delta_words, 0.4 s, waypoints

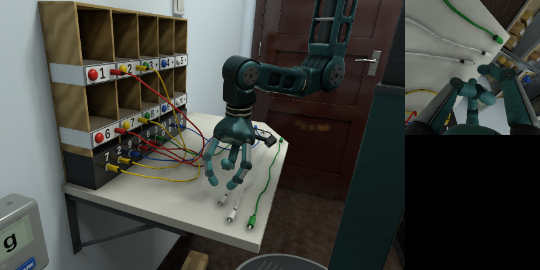R 60 305 528, -21 83 -52, -31 -56 -77, 30, tips 0 30 107, 17 10 152, -18 10 153. Base. Camera 353, 1 35 94, 100 -4 0

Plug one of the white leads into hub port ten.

R right 4 down 39 away 4 tipaway 3 tipright 1 open 1t500500500i501500500m500500500
